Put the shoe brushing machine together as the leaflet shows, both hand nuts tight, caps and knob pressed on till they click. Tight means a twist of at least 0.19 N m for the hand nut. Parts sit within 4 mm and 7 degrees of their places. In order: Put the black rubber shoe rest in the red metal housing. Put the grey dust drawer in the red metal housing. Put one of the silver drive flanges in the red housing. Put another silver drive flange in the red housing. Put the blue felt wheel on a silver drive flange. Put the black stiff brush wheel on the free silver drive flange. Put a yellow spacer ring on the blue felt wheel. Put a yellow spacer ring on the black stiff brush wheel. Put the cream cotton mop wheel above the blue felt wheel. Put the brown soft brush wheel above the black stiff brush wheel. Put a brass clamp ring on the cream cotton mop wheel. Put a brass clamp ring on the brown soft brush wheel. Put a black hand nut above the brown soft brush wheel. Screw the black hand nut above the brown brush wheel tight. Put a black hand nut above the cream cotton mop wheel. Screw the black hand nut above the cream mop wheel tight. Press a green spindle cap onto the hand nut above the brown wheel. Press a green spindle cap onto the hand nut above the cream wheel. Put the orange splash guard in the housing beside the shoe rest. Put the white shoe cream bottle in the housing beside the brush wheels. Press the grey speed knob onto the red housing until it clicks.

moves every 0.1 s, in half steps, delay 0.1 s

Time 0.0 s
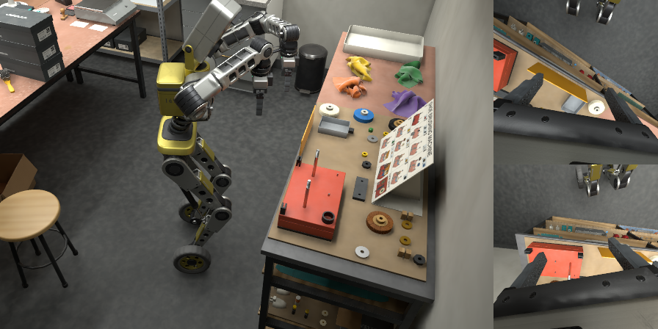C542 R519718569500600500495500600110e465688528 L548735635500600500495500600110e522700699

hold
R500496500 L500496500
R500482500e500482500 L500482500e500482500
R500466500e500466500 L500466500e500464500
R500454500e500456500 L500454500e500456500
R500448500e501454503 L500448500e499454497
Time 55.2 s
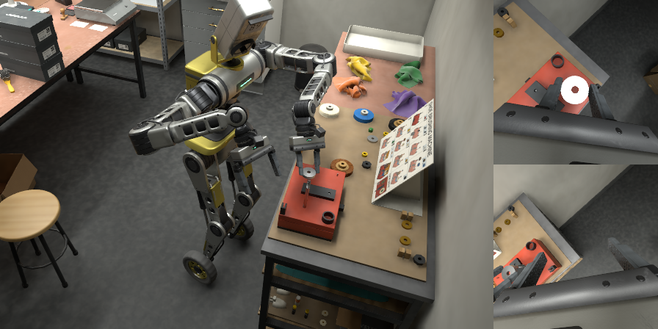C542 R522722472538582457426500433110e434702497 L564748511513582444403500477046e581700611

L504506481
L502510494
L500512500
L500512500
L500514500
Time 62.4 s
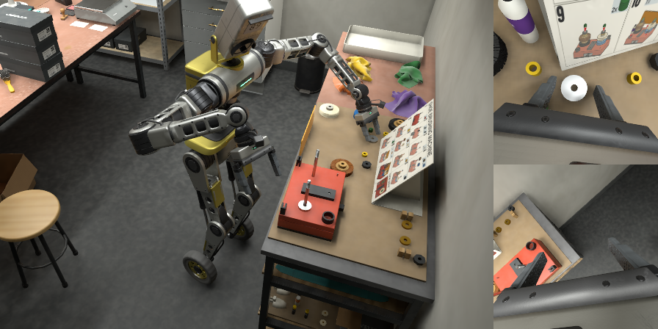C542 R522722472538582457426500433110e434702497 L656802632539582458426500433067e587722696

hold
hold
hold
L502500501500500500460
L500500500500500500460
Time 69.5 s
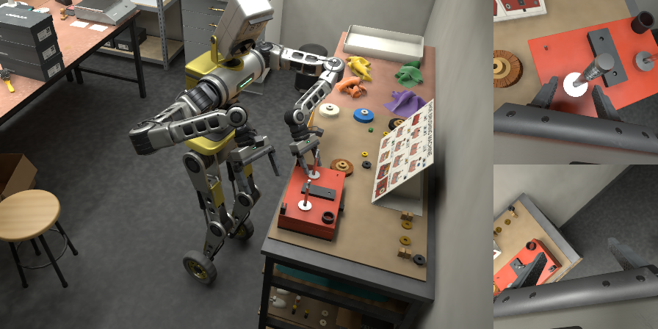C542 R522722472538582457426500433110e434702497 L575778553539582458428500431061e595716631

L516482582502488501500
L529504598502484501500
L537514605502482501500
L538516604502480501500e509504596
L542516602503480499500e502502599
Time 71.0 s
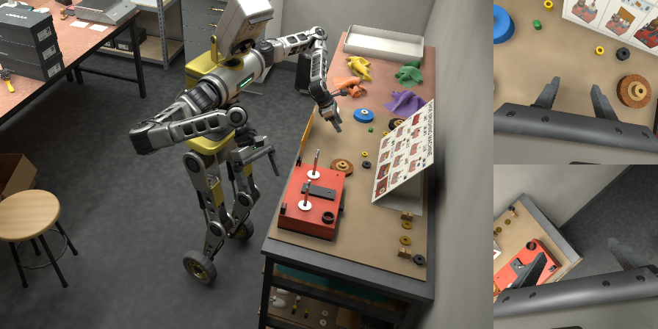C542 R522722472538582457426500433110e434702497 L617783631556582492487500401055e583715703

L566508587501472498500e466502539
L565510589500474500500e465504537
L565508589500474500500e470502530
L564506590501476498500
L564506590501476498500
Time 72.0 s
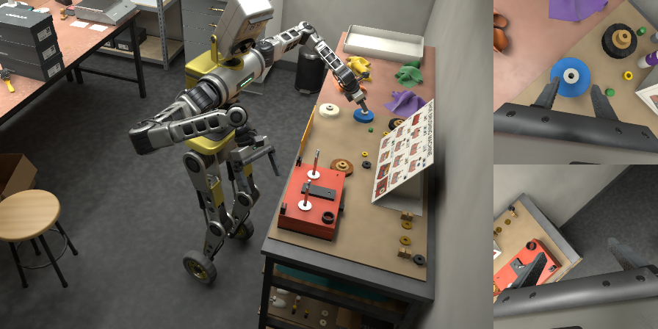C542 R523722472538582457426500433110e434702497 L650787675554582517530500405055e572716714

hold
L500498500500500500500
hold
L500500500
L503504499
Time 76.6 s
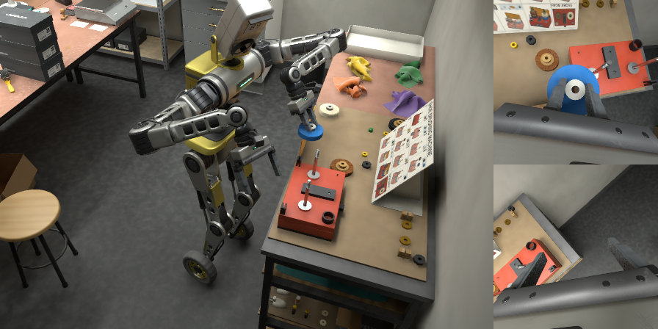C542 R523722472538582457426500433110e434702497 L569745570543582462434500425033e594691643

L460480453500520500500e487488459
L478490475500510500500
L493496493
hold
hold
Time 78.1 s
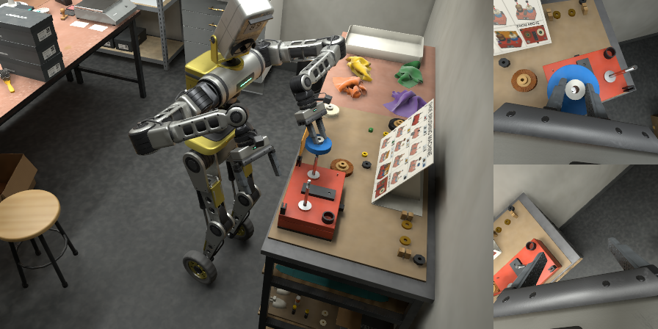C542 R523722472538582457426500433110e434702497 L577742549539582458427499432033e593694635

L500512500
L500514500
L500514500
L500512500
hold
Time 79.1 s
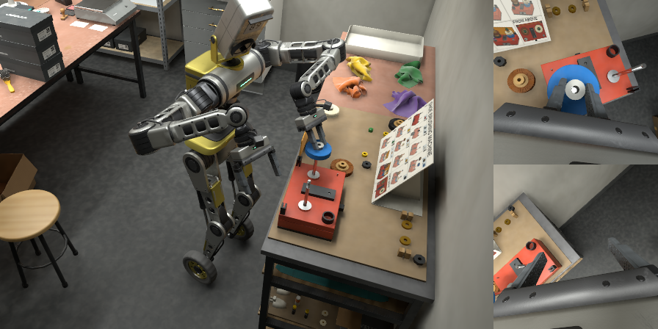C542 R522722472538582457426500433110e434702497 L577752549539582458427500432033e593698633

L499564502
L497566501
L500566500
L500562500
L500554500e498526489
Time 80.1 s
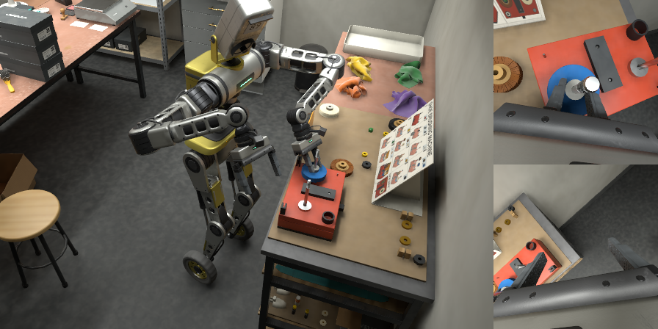C542 R523722472538582457426500433110e434702497 L577776549539582458427499432033e594711630

hold
L500500500500500500516
hold
hold
hold
L495486507
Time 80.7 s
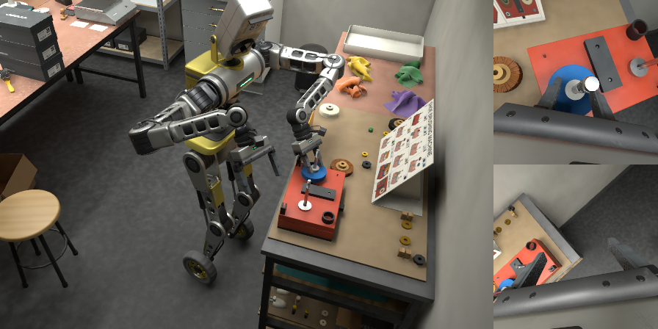C542 R522722472538582457426500433110e434702497 L577776549539582458427499432049e594711630

L487464515
L487452530
L491452548
L509470567502498501503e514472561
L528494583502496501500
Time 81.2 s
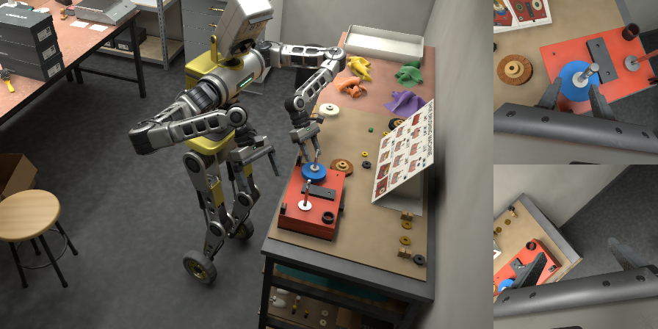C542 R522722472538582457426500433110e434702497 L575766560539582458427499431052e596705639

L541510592502496501500
L545516597503496502500
L543516596503494502500e500506612
L544516594502494501500e489506611
L552516590500494500504e480510617
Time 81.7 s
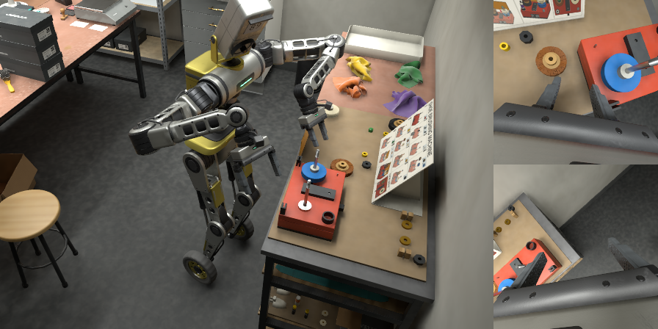C542 R523722472538582457426500433110e434702497 L586769583540583461430499428052e598706663

L560516585499492497500
L569516579499488497500
L576514572498484496500
L584514565497480493500
L590516560496478492500
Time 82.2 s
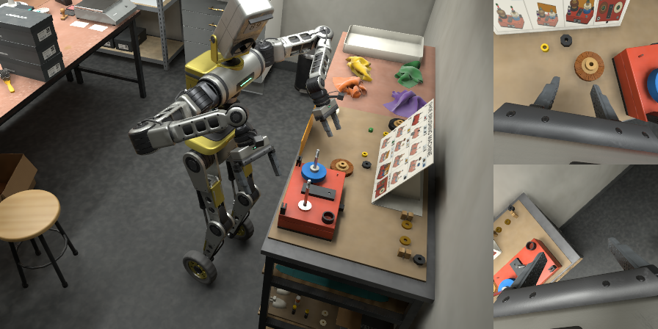C542 R522722472538582457426500433110e434702497 L607774606547581465440500420056e588712695

L593514555494478491500e473510539
L593514555494480491500e478504528
L592512554494480491500
L591512555496482492500
L589514557497484493500
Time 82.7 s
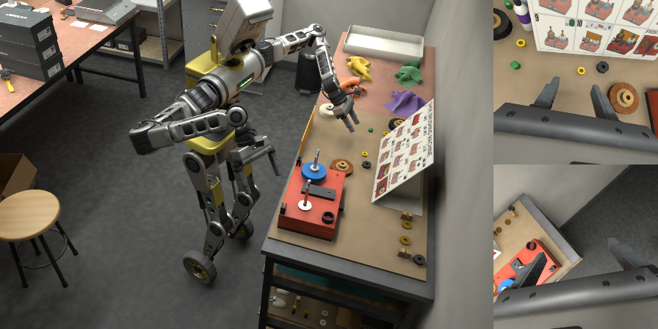C542 R522722472538582457426500433110e434702497 L630777620558576470455500411056e583713703

L589514557497486493500
L589514557497488493500
L589514557497488493500
L589514557499490494500e509500494
L587514557499490494500e512496489
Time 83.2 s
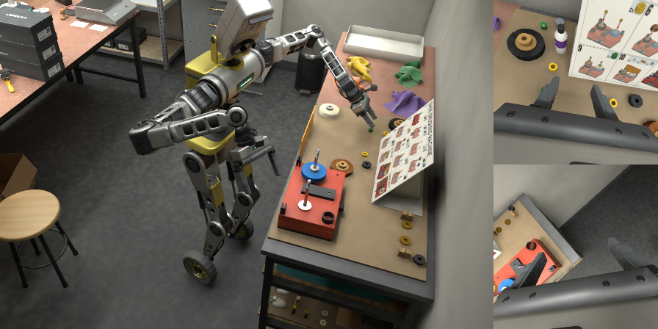C542 R522722472538582457426500433110e434702497 L657782637566571476467500406056e582715704

L587512557498490496500
L588514556498492496500
L588514556499492494500
L585516556501490496500
L575514550499490497500
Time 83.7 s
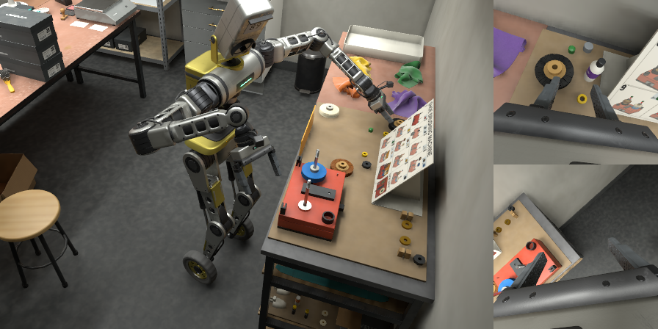C542 R523722472538582457426500433110e434702497 L681786653571568482475500403056e587716697

L560510539499494497500
L539504525499496497500
L518502510
hold
hold
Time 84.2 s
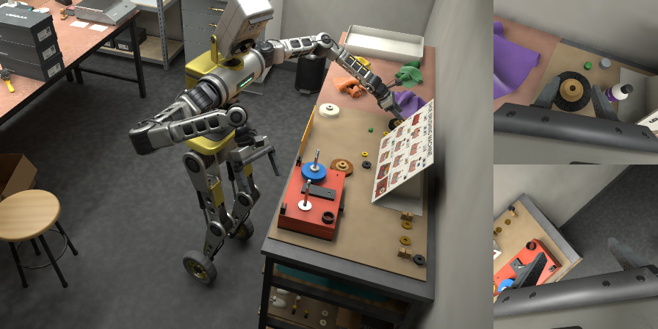C542 R522722472538582457426500433110e434702497 L691787659573567483478499402056e591718691

hold
L504518501
L510534500
L511536498
L510530500
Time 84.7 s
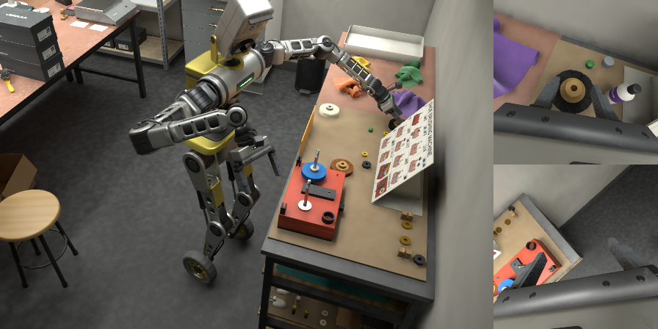C542 R523722472538582457426500433110e434702497 L692792658572567484478500402056e592720689

L508526498
L508522498501500498500
L506512499
hold
L500500500
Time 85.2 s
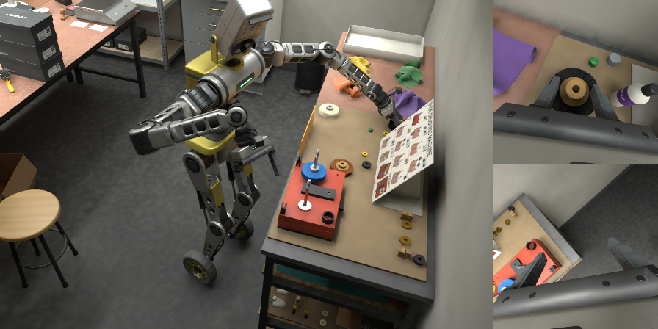C542 R522722472538582457426500433110e434702497 L694797658573567484478500402056e593725684

hold
L500500500500500500460
L500500500500500500460
L500500500500500500460
L500500500500500500490
L500496500500500500490
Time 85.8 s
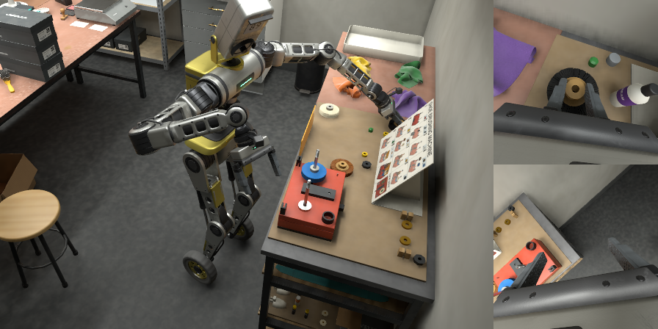C542 R522722472538582457426500433110e434702497 L694797658573566484478500402032e593725684

L496474499499500502490
L485448494499504502500
L456440482502512501500
L426446470502520501500
L410454465501524503500
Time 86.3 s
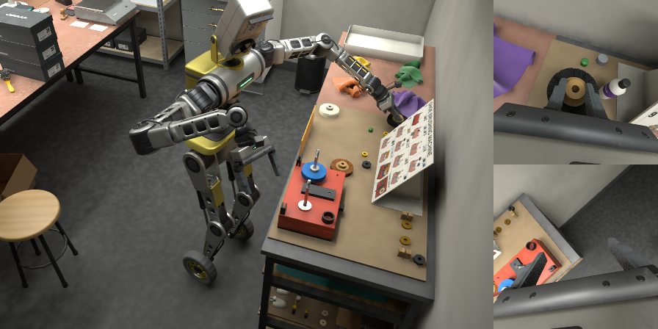C542 R523722472538582457426500433110e434702497 L685786655571567479471501404032e588717696

L405456461501524503500
L405458458501526503500
L406458457501526503500
L409458452501524503500
L413460447501522503500
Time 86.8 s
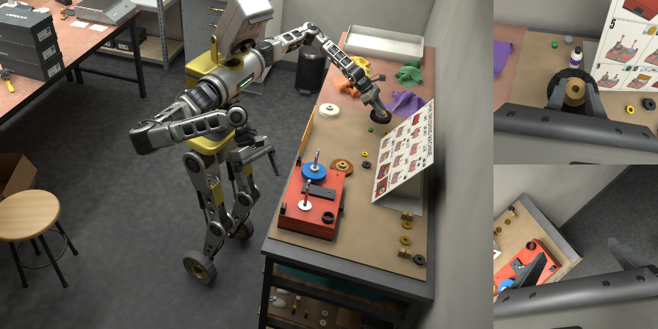C542 R523722472538582457426500433110e434702497 L659774644563569464450501413032e575715712

L418460439499522502500
L421460431499520502500
L425460426500520500500
L431460423498518499500
L433460422498516499500
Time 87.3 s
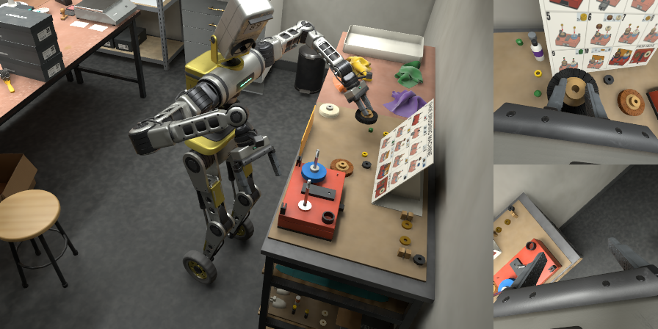C542 R522722472538582457426500433110e434702497 L638763625555569453435500424032e573715714

L433460422500516500500e522484479
L434460423498516499500e527480472
L433462422497516501500e530476467
L433462422499516502500
L433460422500516500500
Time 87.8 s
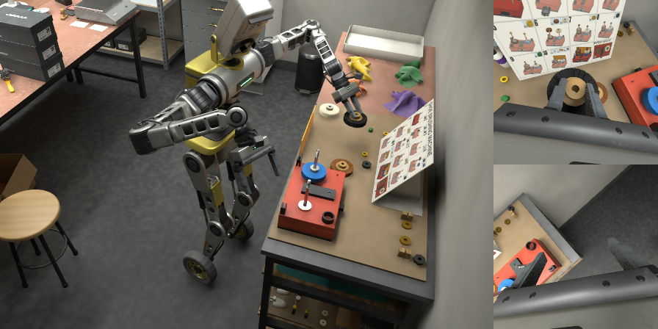C542 R522722472538582457426500433110e434702497 L621753606549568445426500433032e579711708

L433462422498518499500
L433462425498518499500
L433462425498516499500e533460435
L431464421498516499500
L432470419498516499500
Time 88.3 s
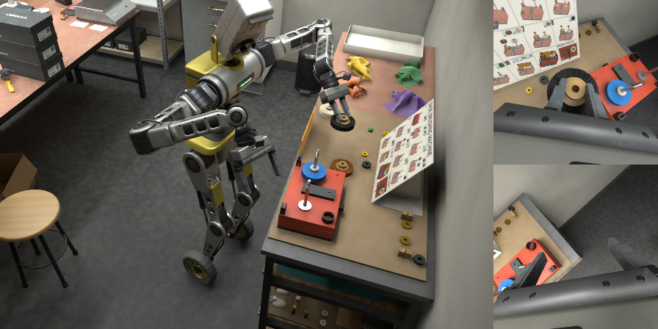C542 R523722472538582457426500433110e434702497 L603743585540567438416500446032e589702693

L433478417498516499500
L433488417500516500500e522472405
L431494416500516500500e515474401
L433500415499516502500e509482399
L433506415499514502500e504492399
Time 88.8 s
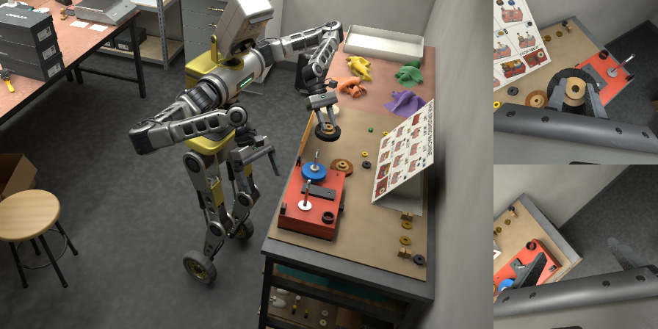C542 R522722472538582457426500433110e434702497 L582739560530567432408500460032e596693662

L433508415498514499500e497494398
L433506415498516499500e489494403
L434506416500516500500e484500407
L438506421500514500500e480502413
L448506435497512501500e478504429
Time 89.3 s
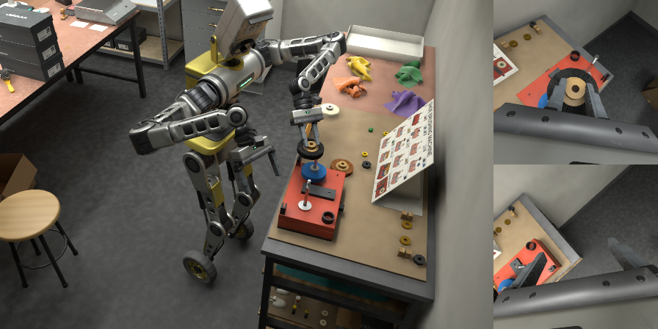C542 R523722472538582457426500433110e434702497 L564741537520567429404500473032e592692635

L461504451497510501500
L479502474
hold
hold
hold
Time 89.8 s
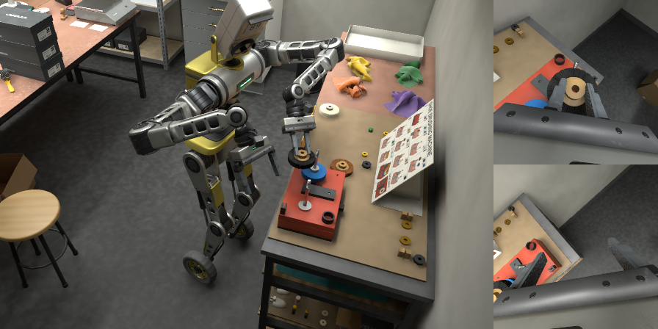C542 R523722472538582457426500433110e434702497 L559742530517567427403500477032e590693628

L506498480
L511498459
L512500447
L515500447
L514500449
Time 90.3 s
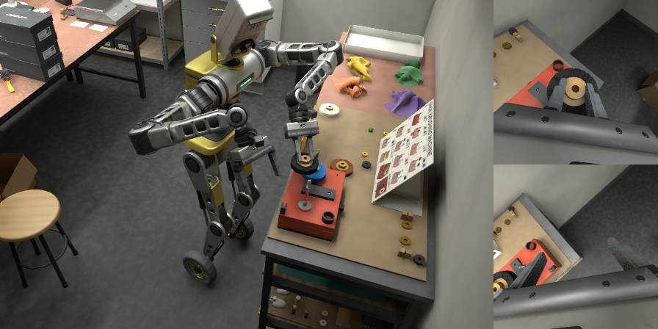C542 R522722472538582457426500433110e434702497 L561742521517567428403500477032e588694624

L514500449
L512498450501500498500
L510500458
L506504477
L503510492
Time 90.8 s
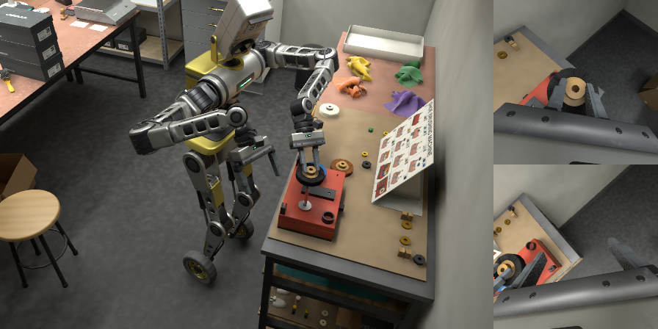C542 R522722472538582457426500433110e434702497 L564742508517567428403501477032e583697614

L500512500
L499512502e500500500
L500512500
L500512500
hold
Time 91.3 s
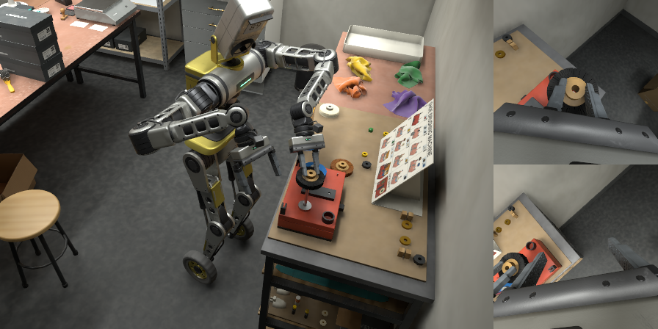C542 R523722472538582457426500433110e434702497 L564746508517567428403501477032e583698613

hold
hold
L500522500
L500546500
L500560500
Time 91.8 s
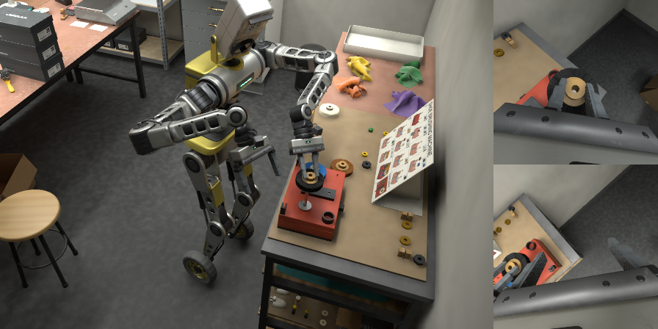C542 R522722472538582457426500433110e434702497 L564751508517567428403501477032e583701613

L500564500
L502568501e500536493
L502566501e501536496
L502560501e499536494
L502556501e499536497
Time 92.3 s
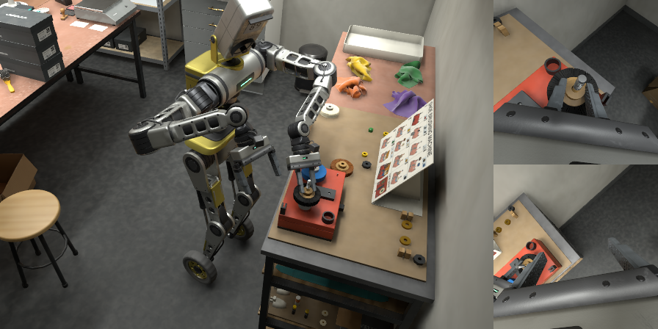C542 R522722472538582457426500433110e434702497 L564769508517567428403500477032e583712611

L502544501e498526496
L502530501
L502514501
hold
hold
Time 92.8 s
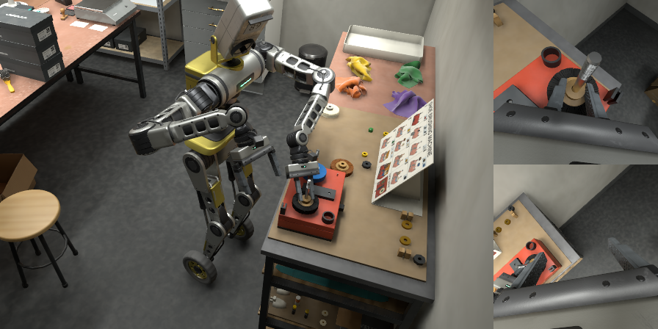C542 R522722472538582457426500433110e434702497 L564776508517567428403500477032e583716610

L502500501500500500517
hold
hold
hold
L496496502
L493480517
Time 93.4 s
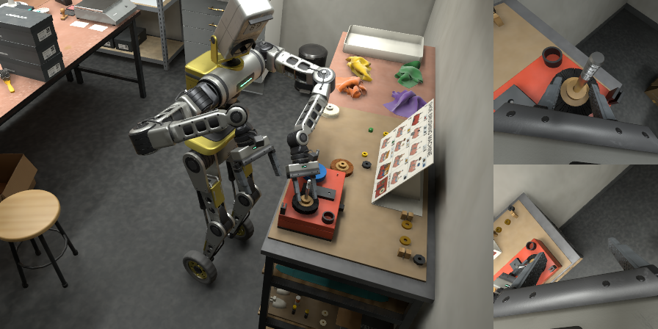C542 R523722472538582457426500433110e434702497 L565776508517567428403501477049e583716610

L493460534500498500500
L497446547502494501500
L501440554503490502500e521454536
L512436564508482503500e519444540
L523434572509472504497e515440542
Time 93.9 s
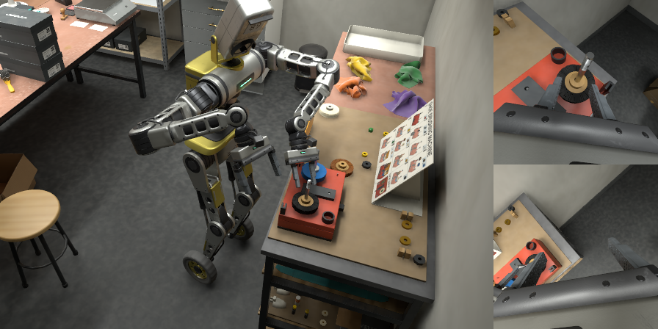C542 R523722472538582457426500433110e434702497 L564765518520568429404500473049e587709617

L529432578511468505500e513442545
L532434580513468506500e509442547
L537442584511468505500
L545454587509470504500
L556474587509476504500
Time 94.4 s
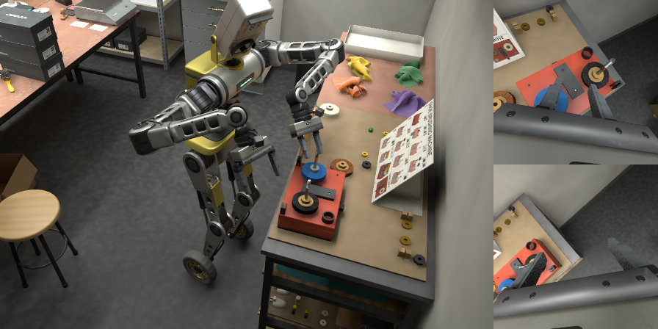C542 R522722472538582457426500433110e434702497 L573746542535575445416500446046e592692634

L565494586508482503500
L568514581503490502500e519510589
L571526576502494501500e515518591
L572532572e511528590
L572534572500496500500e503528590
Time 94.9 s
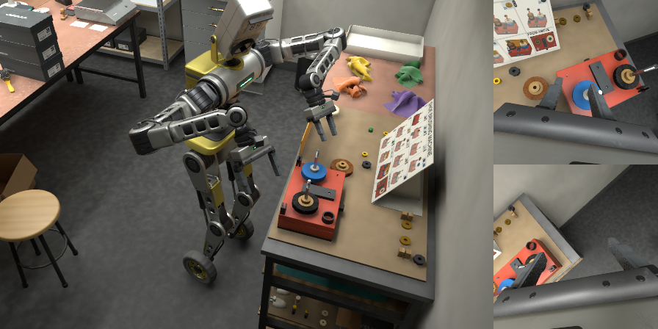C542 R522722472538582457426500433110e434702497 L591748564540578452423500436046e597696658

L572534572
L570534571500498500500
L570536571500496500500
L572534572
L572534572503496499500e478520570
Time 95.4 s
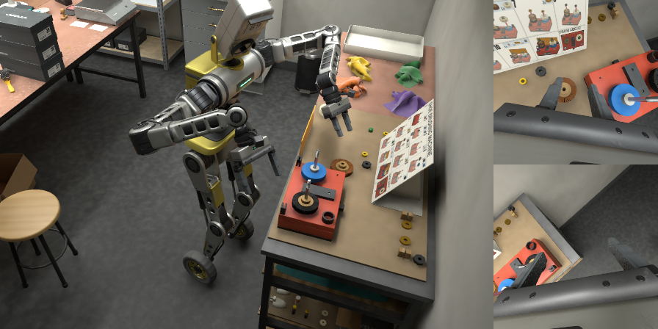C542 R523722472538582457426500433110e434702497 L610757583541578453425500434046e594705682

L570534571e476514559
L572536569500496500500
L570538571500492500500
L569540572502490501500
L570538571502490501500
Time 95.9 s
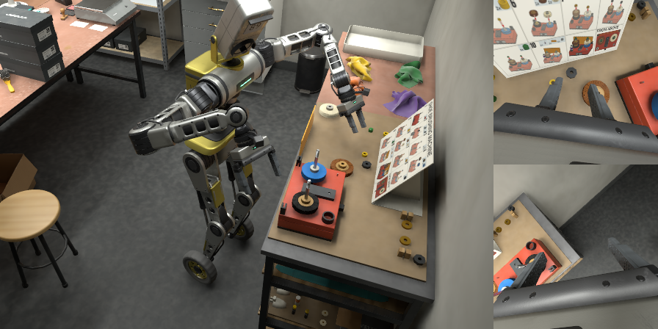C542 R522722472538582457426500433110e434702497 L628766601543578455428500431046e589709694

L570540571502490501500
L570542571502490501500
L569542569501488503500e493506510
L568542571502488504500e498504503
L568540571503488502500e502508497
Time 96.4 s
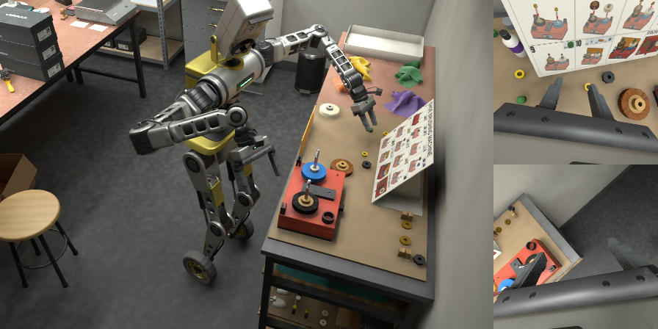C542 R523722472538582457426500433110e434702497 L647777620545580461435500424046e585713700

L569542569502488501500e505510493
L569540569502488501500e509510487
L565540567502490501500
L555532555502492501500
L540524540503494499500
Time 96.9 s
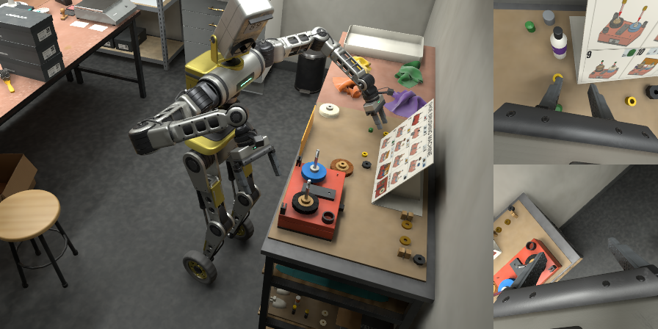C542 R522722472538582457426500433110e434702497 L666789639547582467443500418046e587716698

L521512522501496498500
hold
hold
hold
L505518496
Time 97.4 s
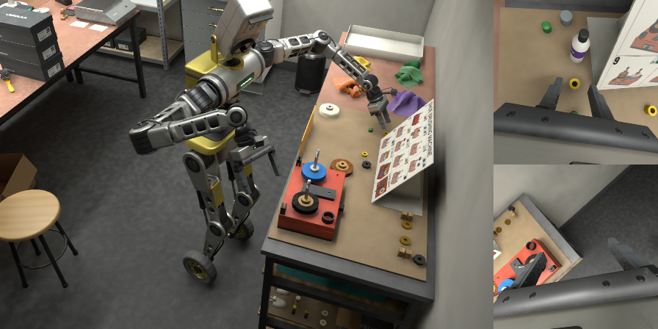C542 R522722472538582457426500433110e434702497 L671792644548582469446500416046e588717696

L510536492
L511540491
L510534492
L507530493
L506526495
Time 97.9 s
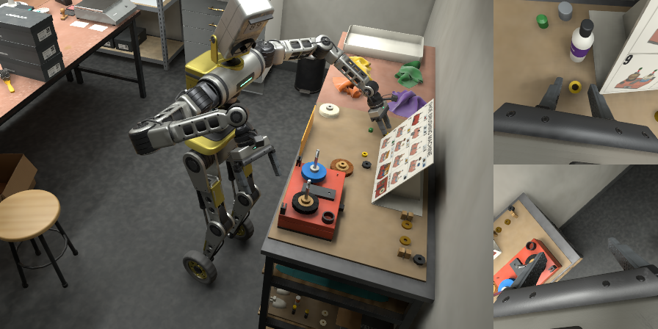C542 R523722472538582457426500433110e434702497 L674801643548582469446500416046e591722690

L505514496500498500500
hold
L500500500
hold
L500500500500500500460
L500500500500500500460
L500500500500500500460
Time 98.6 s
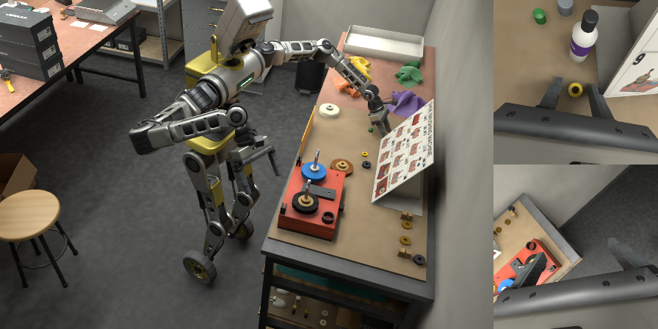C542 R523722472538582457426500433110e434702497 L675803642549582469446500416046e592723688

hold
hold
L500500500499500502463
hold
hold
L498496499
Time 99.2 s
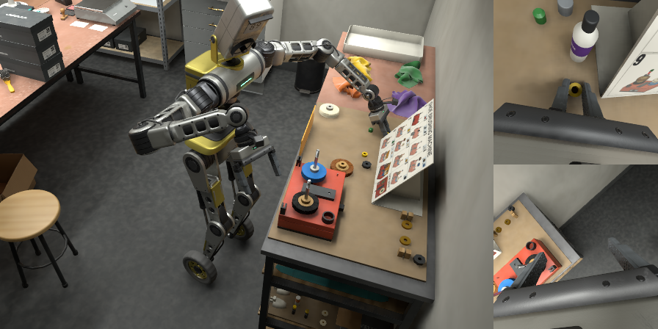C542 R523722472538582457426500433110e434702497 L675803642548582469446500416023e592724688

L495474497
L487450494500502500500
L464442478
L438448462502504501500
Re500502500 L423452454502504501500e481466535
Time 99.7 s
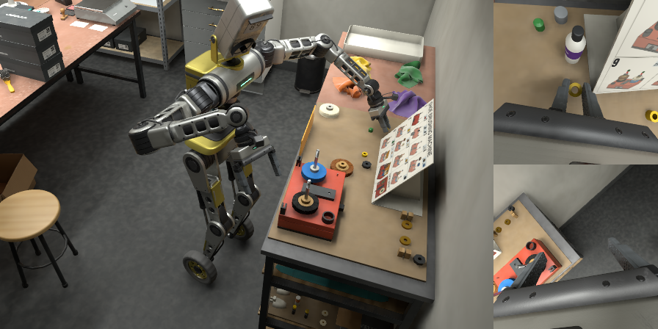C542 R523722472538582457426500433110e434702497 L669793638548582469445500416023e589717695

L419456451500504500500
L418458450500506500500
L419458449
L420458447499504502500
L420460447501506503500
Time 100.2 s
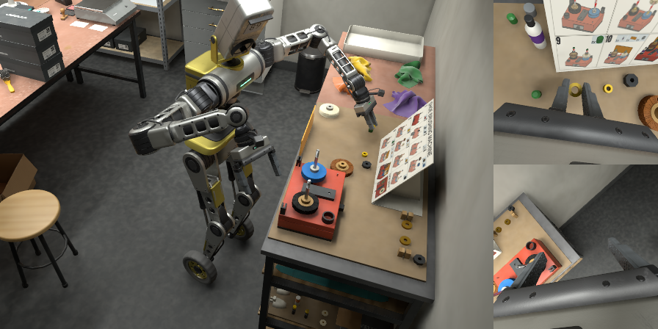C542 R523722472538582457426500433110e434702497 L647781625547582467442500419023e584712701

L422460444500506500500
L423464439500506500500e510486485
L423466435500506500500e517480475
L426468434500506500500e522478464
L428468431499506502500
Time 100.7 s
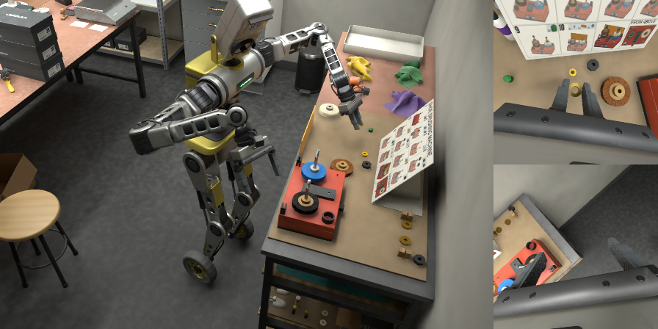C542 R523722472538582457426500433110e434702497 L627771611545582465438500422023e586710699

L431468428499506502500
L429472427502506501500
L431472428500506500500e527472429
L431470428500506500500
L430470429500506500500
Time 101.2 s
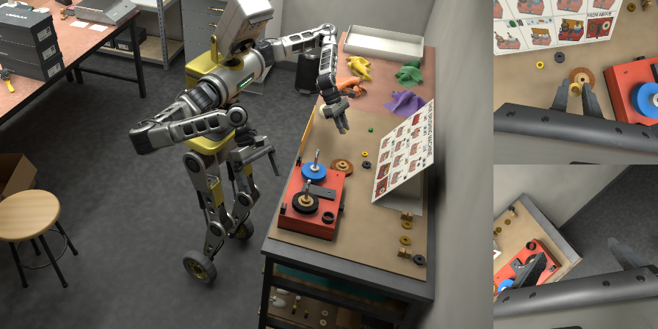C542 R523722472538582457426500433110e434702497 L606762590543582462434500425023e595702678

L430470429500506500500
L430470429500506500500e508472411
L431470428499506502500e499466407
L431470428499506502500
L430470429
